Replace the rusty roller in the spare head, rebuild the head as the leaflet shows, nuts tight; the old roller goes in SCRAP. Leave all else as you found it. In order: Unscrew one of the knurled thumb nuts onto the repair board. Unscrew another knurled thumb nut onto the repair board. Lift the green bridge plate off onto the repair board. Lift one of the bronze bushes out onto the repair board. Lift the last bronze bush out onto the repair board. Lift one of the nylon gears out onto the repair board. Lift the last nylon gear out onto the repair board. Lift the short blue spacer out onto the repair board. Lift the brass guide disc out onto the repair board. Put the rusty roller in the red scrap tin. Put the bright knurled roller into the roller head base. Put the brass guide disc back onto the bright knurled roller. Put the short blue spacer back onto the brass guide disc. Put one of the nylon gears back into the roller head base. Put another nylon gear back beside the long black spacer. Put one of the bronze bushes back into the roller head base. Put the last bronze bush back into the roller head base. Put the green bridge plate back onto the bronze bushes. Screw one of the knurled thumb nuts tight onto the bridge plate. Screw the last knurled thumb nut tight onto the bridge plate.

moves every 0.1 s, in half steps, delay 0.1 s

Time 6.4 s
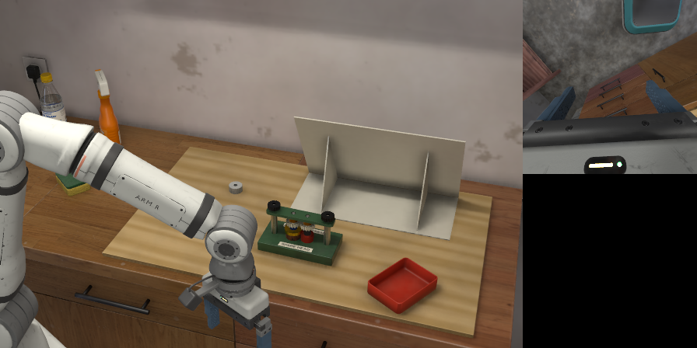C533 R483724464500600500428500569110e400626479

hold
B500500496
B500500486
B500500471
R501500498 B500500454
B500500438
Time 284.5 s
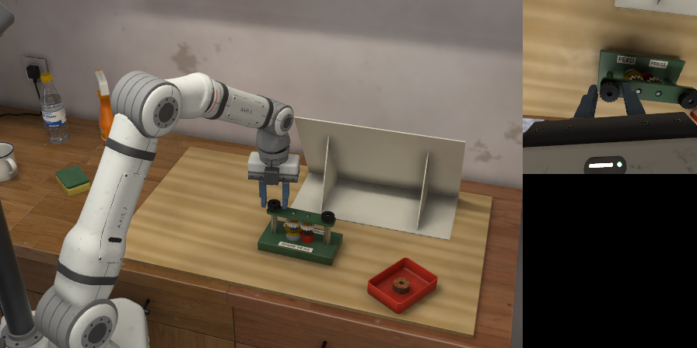C533 R501740584500600501600500494038e446638522

R498500499500390500500
R500500500500390500500
R500500500500390500500
R500500500500388500500
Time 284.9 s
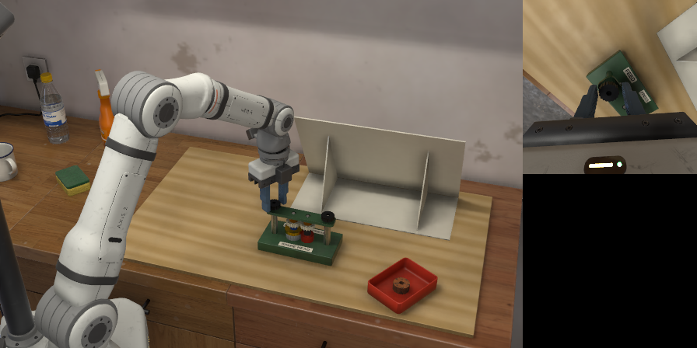C533 R501740584500600500572500569038e447638522

R500498500501388498500
R500498500501390498500
R499500498500390500500
R498500499500390500500
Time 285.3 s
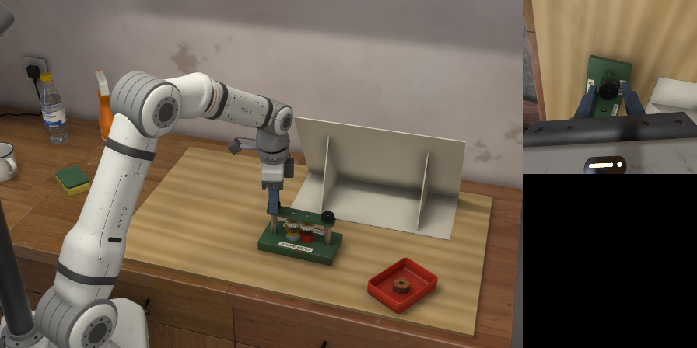C533 R501740584500600500496500600038e446638522

R500500500500390500500
R500500500500390500500
R500500500500390500500
R500500500500388500500
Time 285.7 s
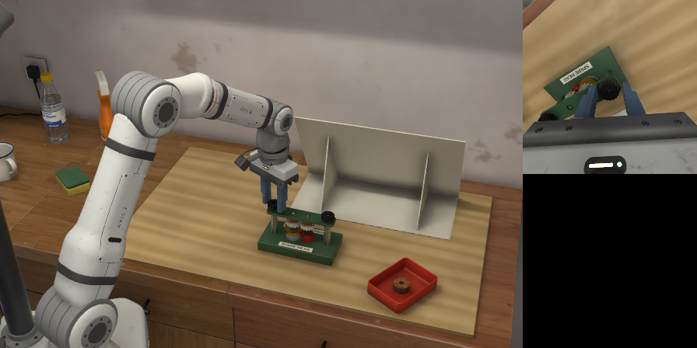C533 R501740584500600500423500564038e446638522

R500500500500388500500
R501500498500390500500
R501498498500390500500
R498498499500390500500
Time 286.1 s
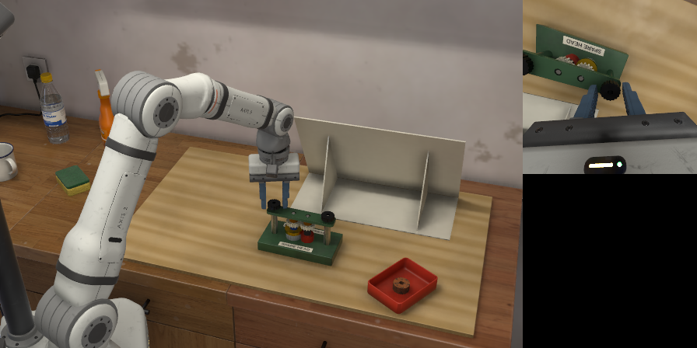C533 R501740584500600500401500486038e446638522

R498500499501390498500
R500500500501390498500
R500500500500388500500
R500500500500388500500
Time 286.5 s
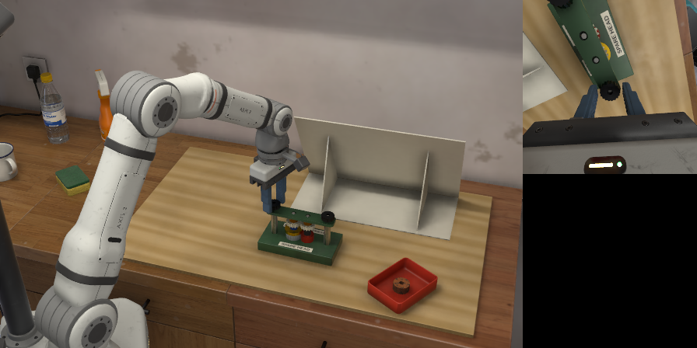C533 R501740584501600500444500417038e446638522

R500500500500390500500
R500498500502392501500
R500498500502400501500
R500500500500414500500
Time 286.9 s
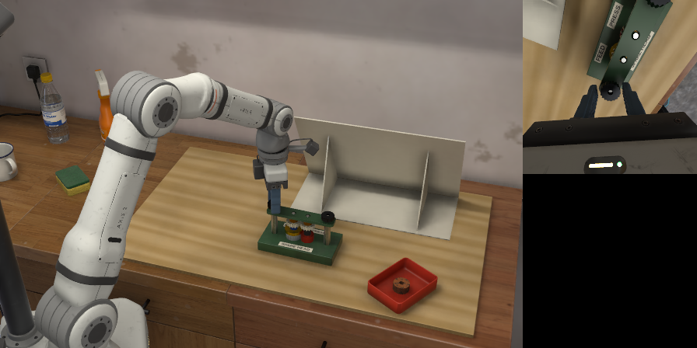C533 R501740584500600500523500403038e446638522

R500500500500448500500
R500500500500482500500
hold
R498500499500500500486
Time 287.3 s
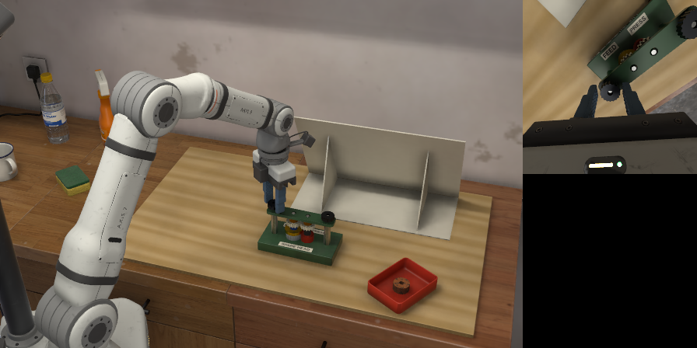C533 R501740584500600500553500415038e446638522

hold
hold
hold
hold
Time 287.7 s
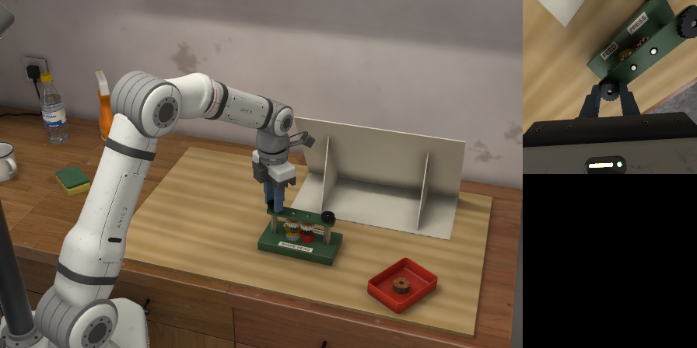C533 R501740584500600500553500415028e446638522

hold
R500498500500500500495
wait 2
R500498500500538500500
R500500500500576500500
R500500500500596500500
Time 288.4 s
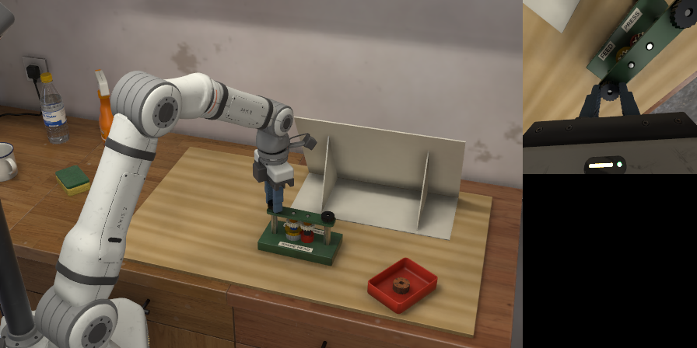C533 R501740584500600500535500406028e446638522

R500500500500604500500
R500500500500610500500
R500500500500612500500
R500500500500610500500
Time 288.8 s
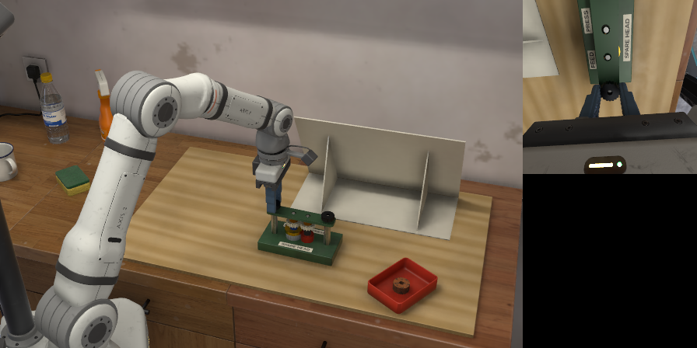C533 R501740584500600500458500409028e446638521

R500500500499610502500
R500500500499610502500
R500500500499610502500
R500500500499612502500
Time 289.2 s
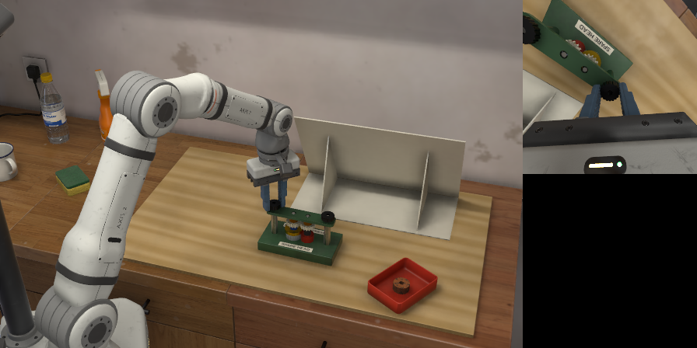C533 R501740584500600500402500480028e446638522

R500500500499612502500
R500500500499610502500
R500500500499610502500
R500500500499612502500
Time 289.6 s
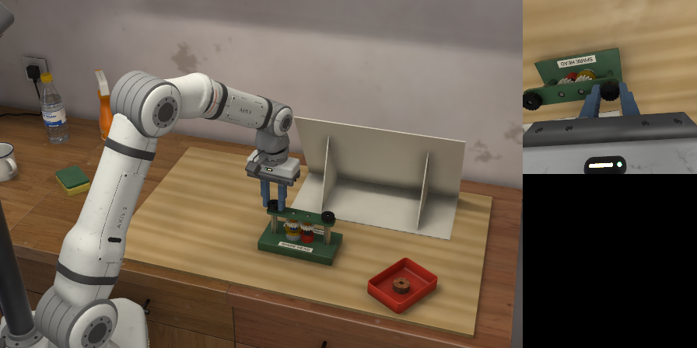C533 R501740584500600500414501551028e446638522

R500500500500612500500
R500500500500610500500
R500500500500610500500
R500500500500610500500
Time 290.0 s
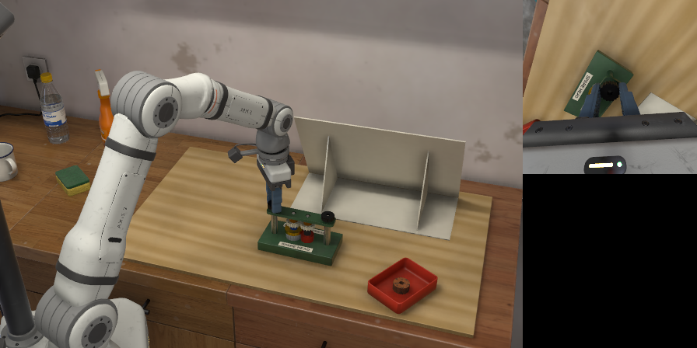C533 R501740584500600500491500600028e446638522

R500500500500610500500
R500500500500610500500
R500500500500612500500
R500500500500612500500
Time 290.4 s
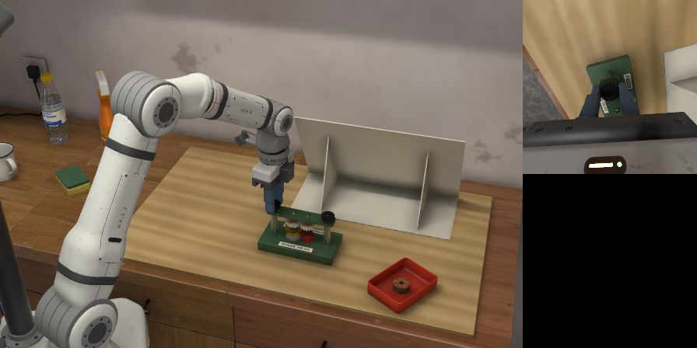C533 R501740584500600500560500580028e446638522

R499500502500610500500
R499500502500610500500
R499500502500610500500
R499500502500602500500
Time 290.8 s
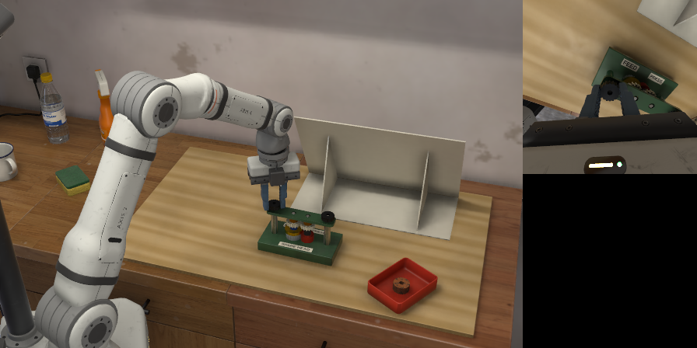C533 R501740584500600500600500509028e446638522

R499500502500586500510
R500500500500550500500
R500500500500518500500
hold
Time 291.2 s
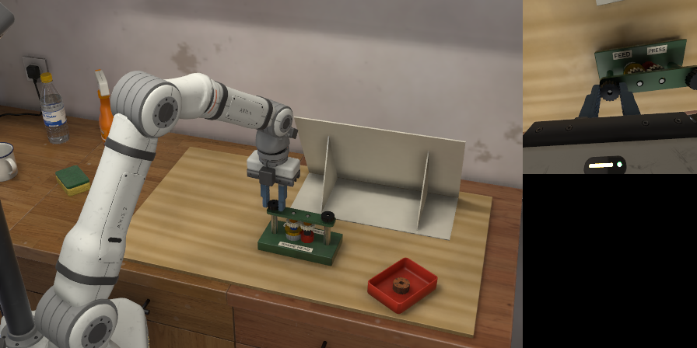C533 R501740584500600500591500459033e446638522

hold
hold
R500500500502462501500
R500500500502424501500
R500498500500404500500
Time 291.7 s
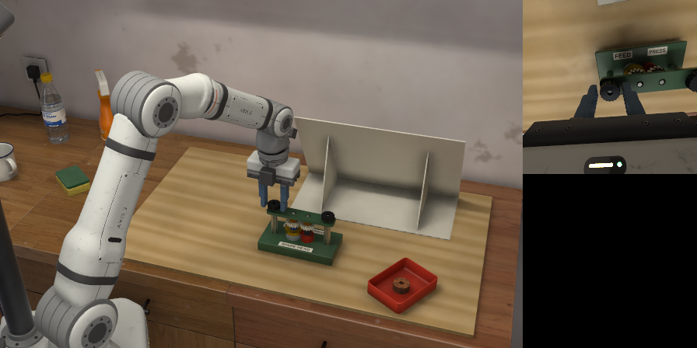C533 R501740584500600500595500469038e446638522

R499498502500394500500
R500500500500390500500
R501500498500388500500
R498500499500388500500
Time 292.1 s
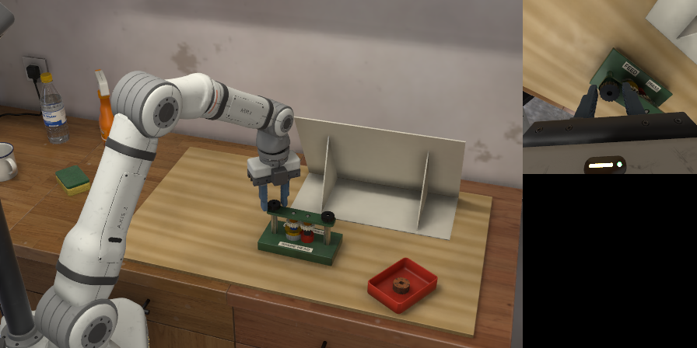C533 R501740584500600500590500544038e446638522

R498500499500390500500
R500500500500390500500
R500500500500390500500
R500500500502390501500
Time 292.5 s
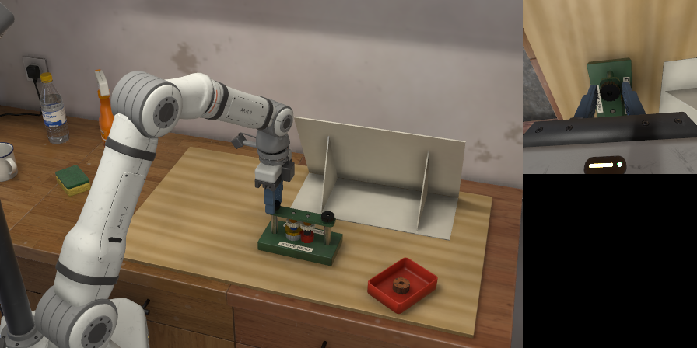C533 R501740584500600500527500596038e446639522

R500500500502390501500
R501498498501390498500
R500498500501388498500
R498500499500388500500
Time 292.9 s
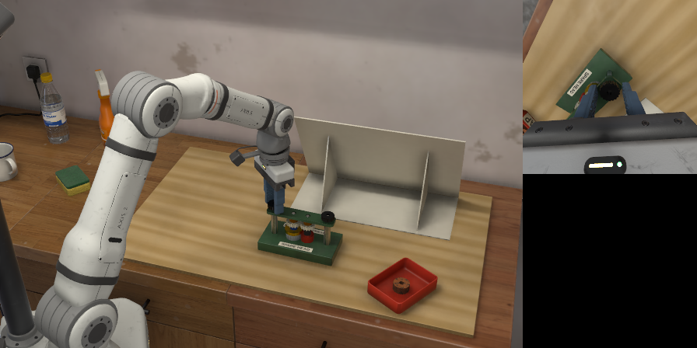C533 R501740584500600500447500585038e446638522

R500500500500390500500
R500500500500390500500
R500500500500390500500
R500500500500390500500
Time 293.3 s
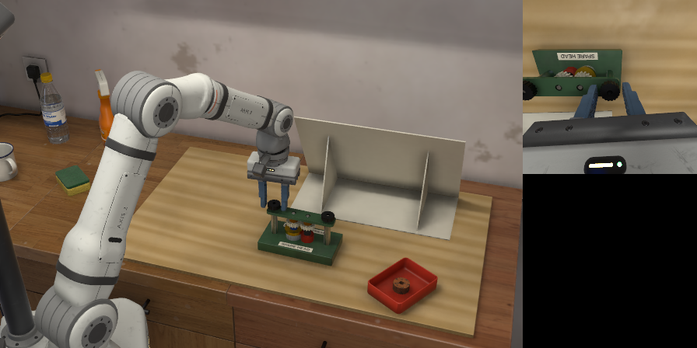C533 R501740584500600500401500517038e446638522

R500500500501390498500
R500498500501388498500
R500498500500388500500
R500500500500390500500
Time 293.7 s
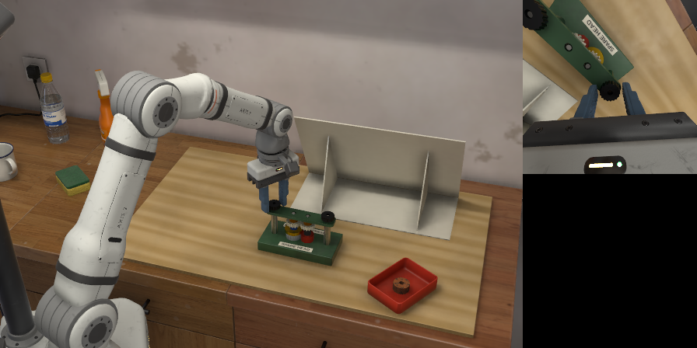C533 R501740584500600500422500438038e446638522

R500500500500390500500
R500498500500390500500
R500500500502392501500
R500500500502398501500
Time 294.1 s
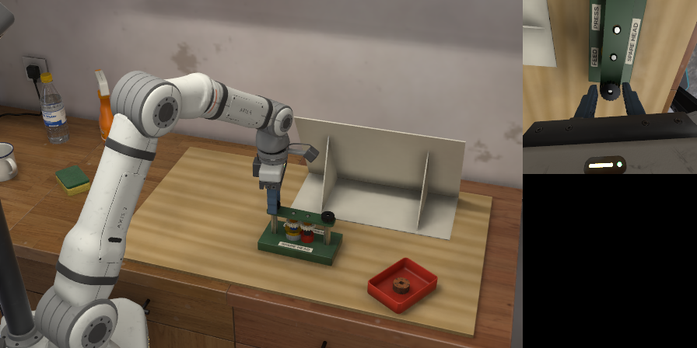C533 R501740584500600500494500400038e446638522

R500500500500412500500
R500500500501448498500
hold
R498498499500498500500
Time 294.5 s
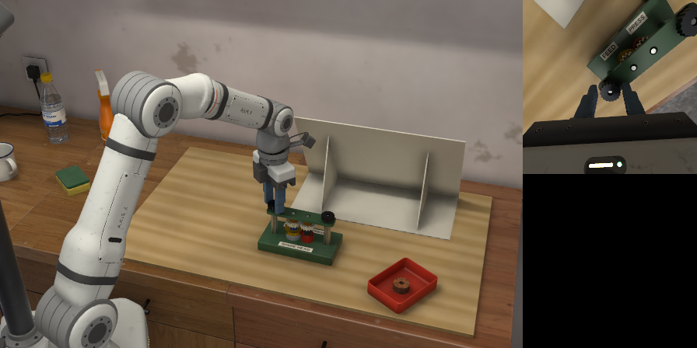C533 R501740584500600500552500415038e446638522

R500498500500500500487
hold
hold
hold
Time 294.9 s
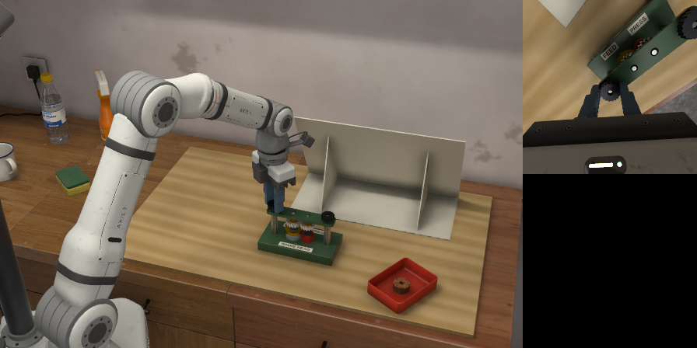C533 R501740584500600500553500415029e446638522

hold
R500500500500500500494
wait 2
R500500500500538500500
R500500500500576500500
R498500499500596500500
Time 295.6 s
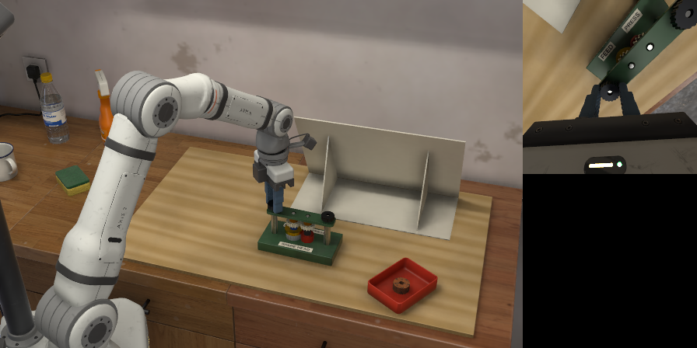C533 R501740584500600500535500407028e446638522

R498500499499606502500
R498500501499610502500
R499500502500610500500
R499500502500610500500
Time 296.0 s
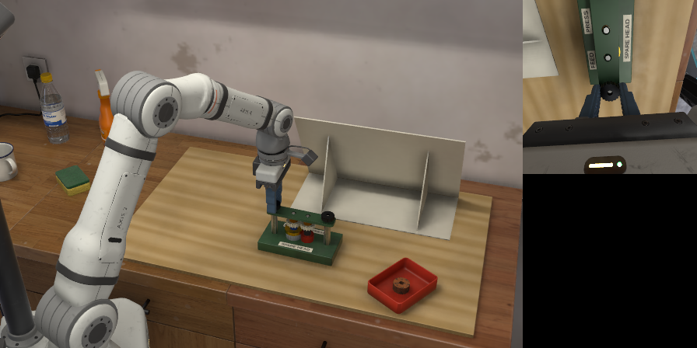C533 R501740584500600500458500409028e446638522

R499500502499610502500
R499500502499612502500
R499500502500612500500
R499500502500610500500
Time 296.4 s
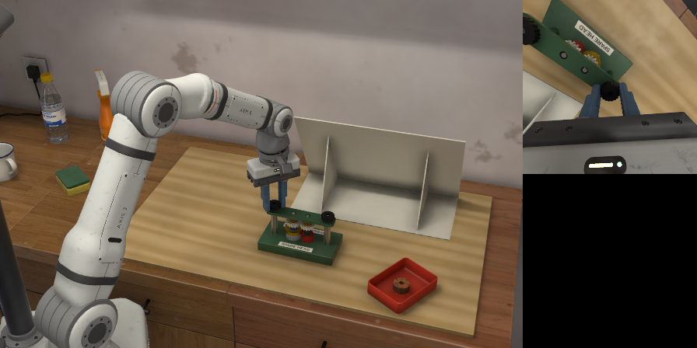C533 R501740583500600500404500471028e446638522

R499500502499610502500
R499500502499610502500
R499500502500610500500
R499500502500612500500
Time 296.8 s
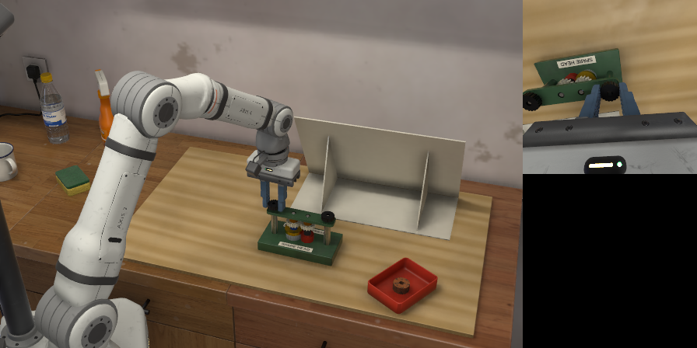C533 R501740583500600499414500551028e446638522

R499500502500612500500
R499500502500610500500
R499500502500610500500
R500500500500610500500
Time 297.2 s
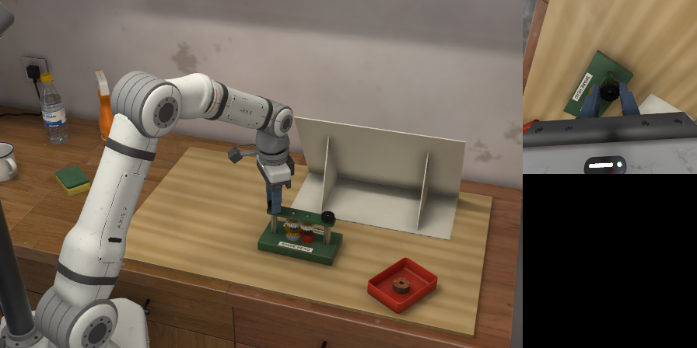C533 R501740584500600500480500598028e446638522

R500500500500610500500
R500500500500612500500
R500500500500612500500
R500500500500610500500
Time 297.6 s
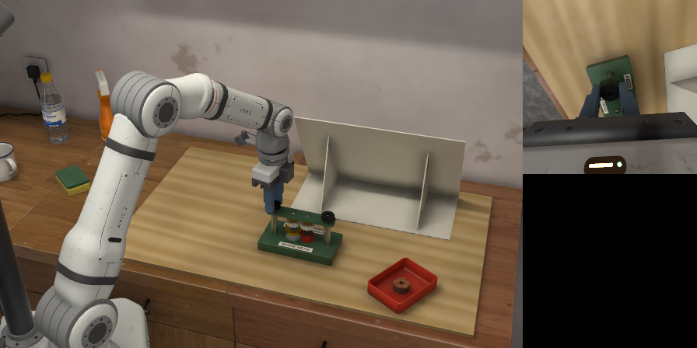C533 R501740584500600500560500580028e446638522

R500500500500610500500
R500500500499610502500
R500500500499610502500
R500500500500602500500
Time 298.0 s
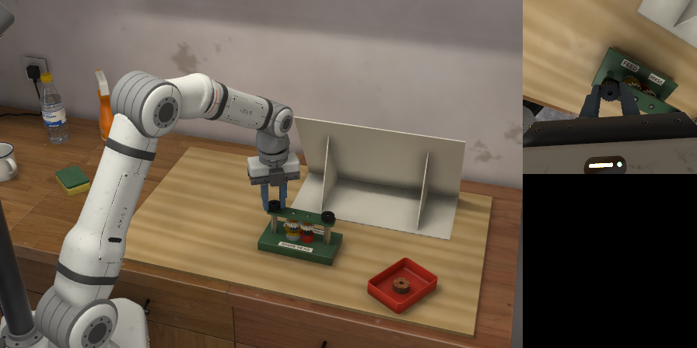C533 R501740584500600500600500510028e446638522

R500500500500586500510
R500500500500552500509
hold
hold
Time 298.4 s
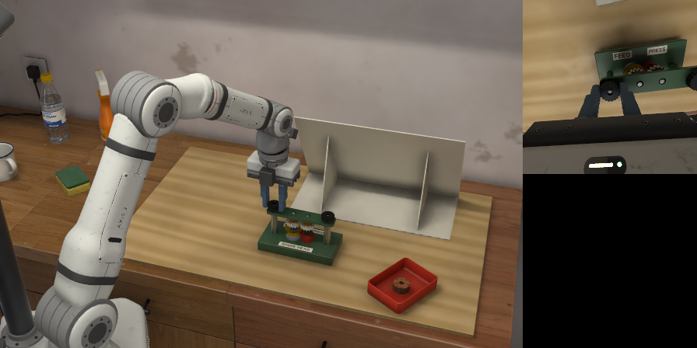C533 R501741584500600500591500459034e446638522

hold
hold
R500500500500464500500
R500500500500426500500
R500500500500404500500
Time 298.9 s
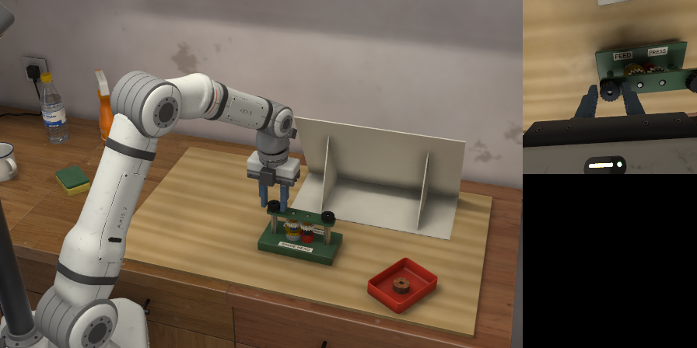C533 R501741584500600500595500469037e446638522

R500500500500394500500
R498500499500390500500
R498498499500390500500
R500498500500390500500
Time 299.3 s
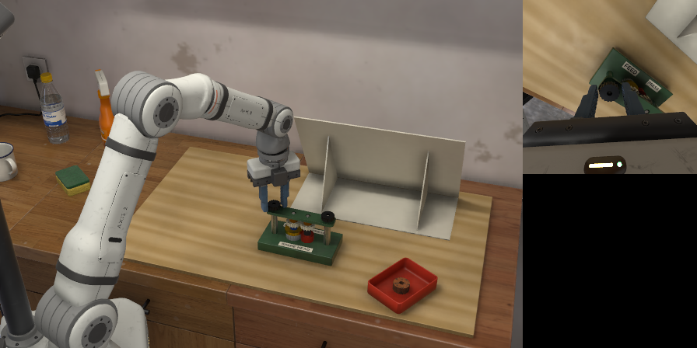C533 R501741584500600500590500544037e446638522

R500500500500388500500
R500500500500388500500
R500500500500390500500
R500500500500390500500
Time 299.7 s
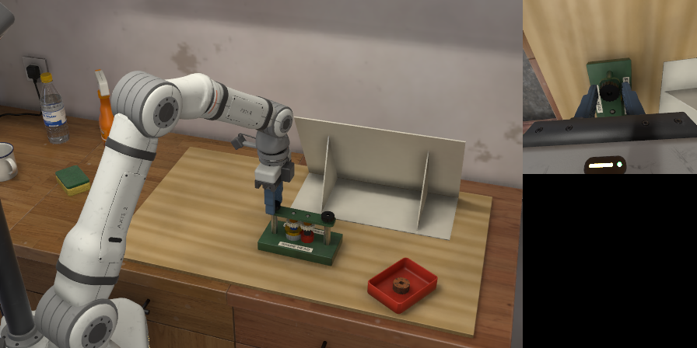C533 R501741584500600500527500596037e446638522

R500500500500390500500
R500500500500390500500
R501498498500390500500
R501498498500388500500
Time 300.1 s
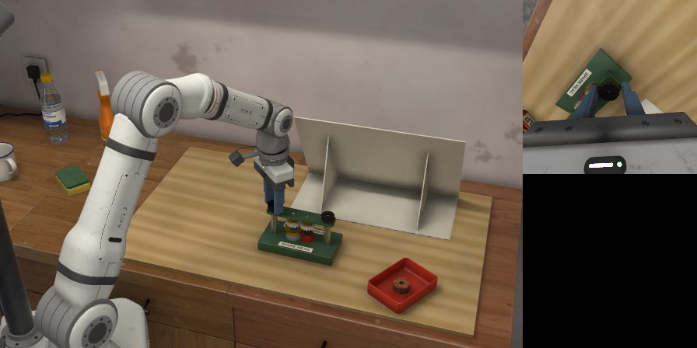C533 R501741584500600500447500585037e446639522

R500500500500388500500
R500500500500390500500
R500500500500390500500
R500500500500390500500
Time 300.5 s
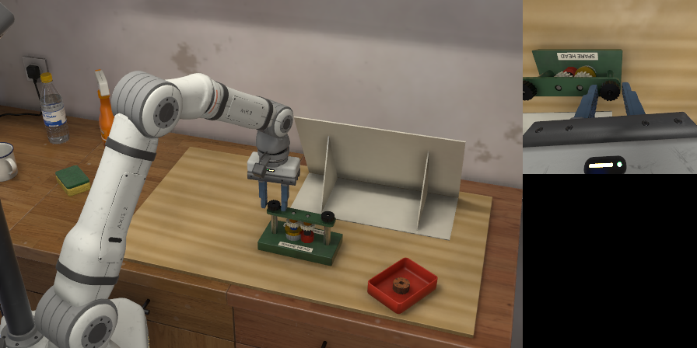C533 R501741584500600500400500506037e446639522

R498500499500390500500
R498500499500390500500
R500498500500390500500
R500498500502388499500
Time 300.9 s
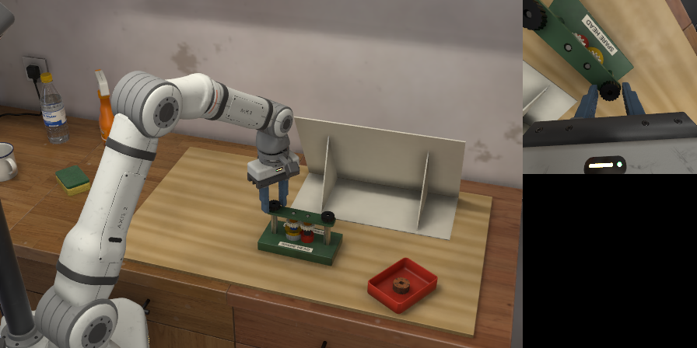C533 R501741584500600500421500438037e446639522

R500500500502388501500
R500500500500390500500
R502500501501392498500
R500500500501400498500
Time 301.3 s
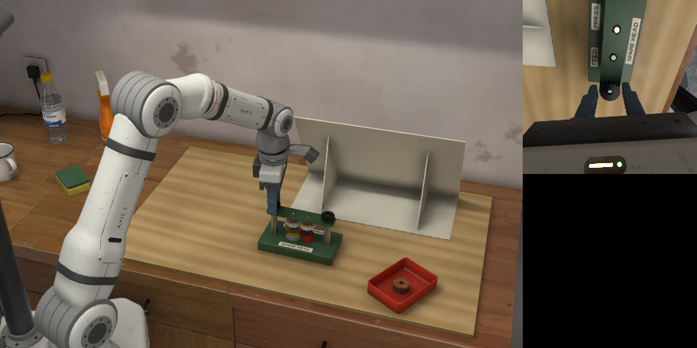C533 R501741584500600500493500400037e446638522

R498498499500414500500
R500500500500448500500
R500500500500482500500
hold
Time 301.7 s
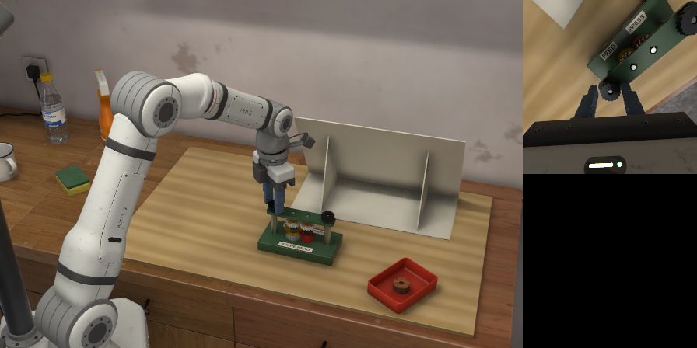C533 R501741584500600500552500414037e446638522

R500498500500500500483
R500500500
hold
hold
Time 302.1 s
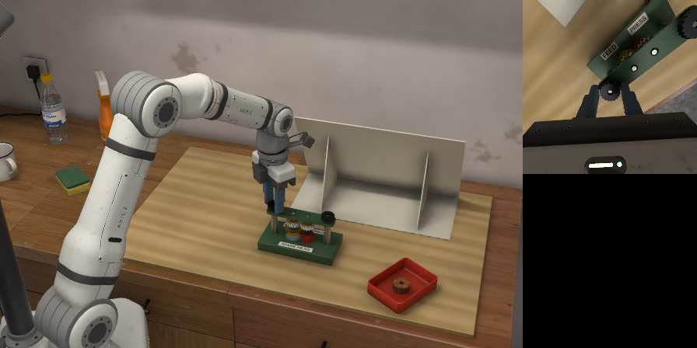C533 R501740584500600500553500415029e446638522

hold
hold
R500500500500538500500
R500500500500576500500
R500500500500596500500
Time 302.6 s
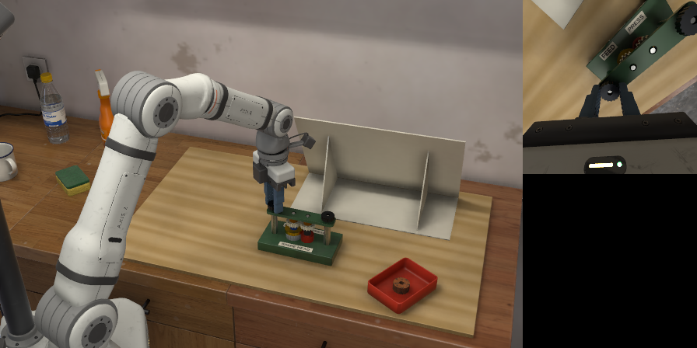C533 R501740584500600500543500410028e446638522

R500500500500606500500
R500500500500610500500
R499500502500610500500
R499500502500610500500
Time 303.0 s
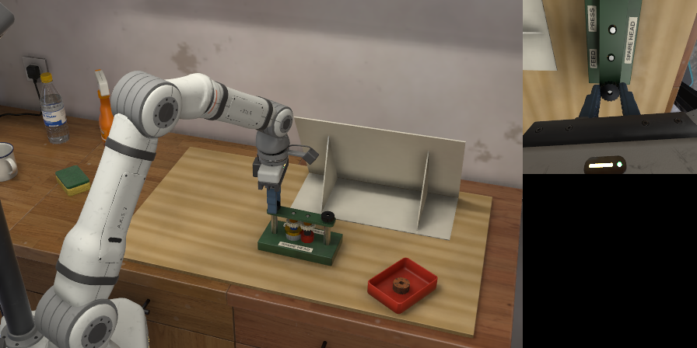C533 R501741584500600500467500405028e446638522

R499500502500610500500
R499500502500610500500
R499500502500610500500
R499500502500612500500
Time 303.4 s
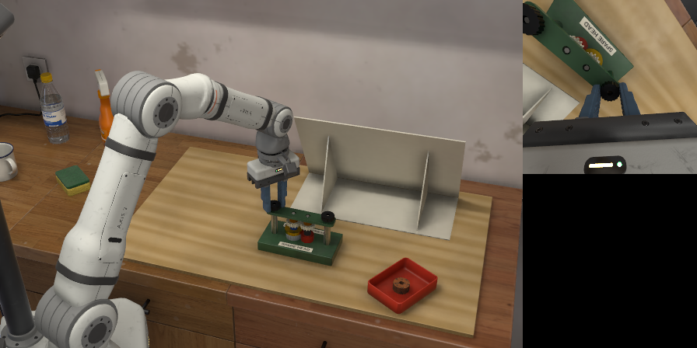C533 R501741584500600500408500460028e446638522

R499500502500612500500
R499500502500610500500
R499500502500610500500
R499500502500610500500
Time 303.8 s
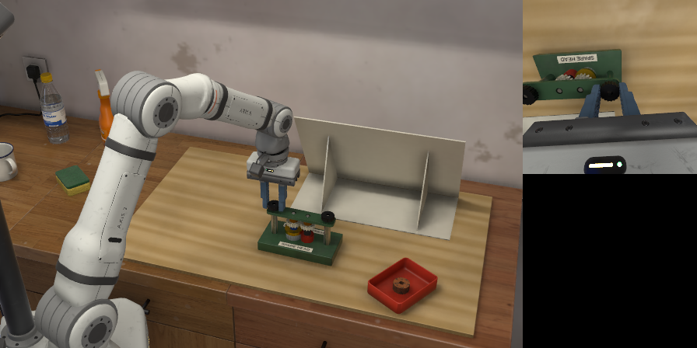C533 R501741584500600500409501542028e446638522

R499500502500610500500
R499500502500612500500
R499500502500612500500
R500500500500610500500
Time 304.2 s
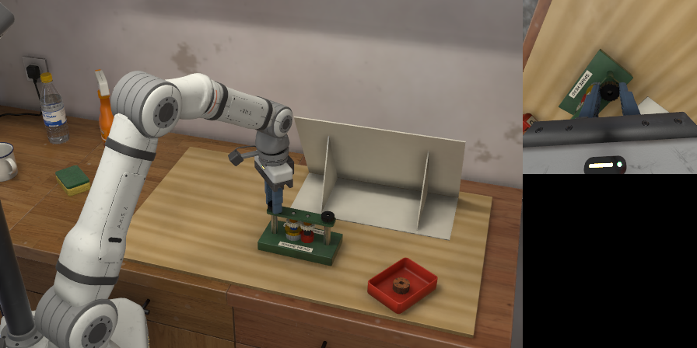C533 R501741584500600500471501596028e446638522

R500500500500610500500
R500500500500610500500
R500500500500610500500
R500500500502612501500
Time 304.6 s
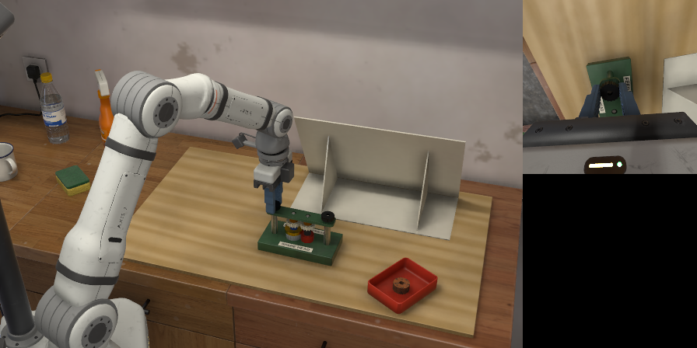C533 R501741584500600500551500586028e446638522

R500500500502612501500
R500500500500610500500
R500500500500608500500
R500500500500602500500
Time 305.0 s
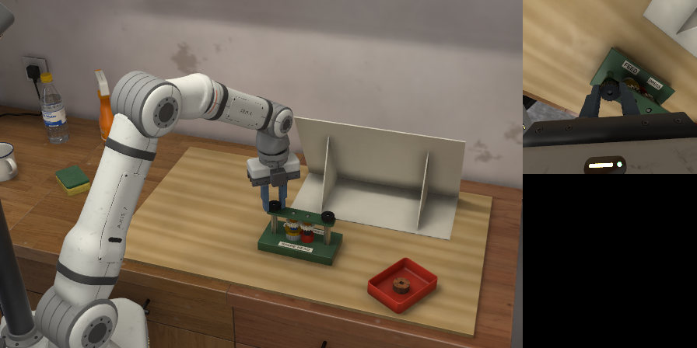C533 R501741584500600500598500519028e446638522

R500500500499586502510
R500500500499552502509
R500500500500518500500
hold
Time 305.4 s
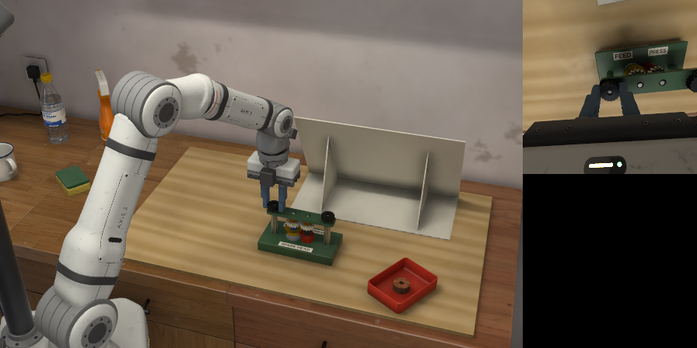C533 R501741584500600500592500460032e446638522

hold
hold
R500500500
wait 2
R500500500500466500500
R500500500500432500500
